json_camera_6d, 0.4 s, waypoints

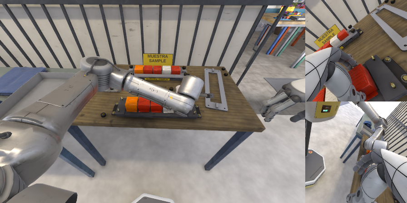R 380 47 365, 0 69 72, -98 -13 12, 59, tips 12 13 134, 26 88 135, 7 88 135, -11 44 71. L 158 10 672, 0 68 73, -3 73 -68, 57, tips 12 -13 134, 26 -85 135, 7 -86 136, -11 -47 60. Base. Head 11 46. Camera 1409, 0 -69 -72
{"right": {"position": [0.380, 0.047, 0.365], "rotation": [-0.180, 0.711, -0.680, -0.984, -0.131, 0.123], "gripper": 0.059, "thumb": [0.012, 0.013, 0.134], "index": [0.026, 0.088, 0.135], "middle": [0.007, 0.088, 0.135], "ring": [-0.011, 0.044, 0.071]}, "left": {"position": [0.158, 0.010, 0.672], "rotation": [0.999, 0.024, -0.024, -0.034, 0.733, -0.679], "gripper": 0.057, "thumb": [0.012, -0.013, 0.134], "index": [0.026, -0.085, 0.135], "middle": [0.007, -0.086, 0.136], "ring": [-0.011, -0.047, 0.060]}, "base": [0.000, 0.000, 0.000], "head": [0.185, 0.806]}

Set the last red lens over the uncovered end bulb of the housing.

{"right": {"position": [0.381, 0.047, 0.365], "rotation": [-0.180, 0.711, -0.680, -0.984, -0.130, 0.124], "gripper": 0.059, "thumb": [0.012, 0.012, 0.134], "index": [0.026, 0.088, 0.135], "middle": [0.007, 0.088, 0.135], "ring": [-0.011, 0.043, 0.071]}, "left": {"position": [0.159, 0.010, 0.673], "rotation": [0.999, 0.024, -0.023, -0.033, 0.724, -0.689], "gripper": 0.059, "thumb": [0.012, -0.012, 0.134], "index": [0.026, -0.087, 0.135], "middle": [0.007, -0.087, 0.136], "ring": [-0.011, -0.047, 0.060]}, "base": [0.000, 0.000, 0.000], "head": [0.185, 0.806]}
